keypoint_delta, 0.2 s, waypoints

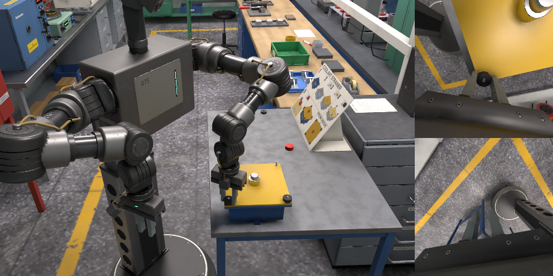R -184 742 704, 0 100 1, -88 0 48, 23. L 52 852 939, 0 100 0, 89 0 -45, 30. Base. Camera 1814, -1 54 84, 100 3 0

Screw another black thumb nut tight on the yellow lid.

R500500500500500501500500501 L500500500459500483540500518 B500500500
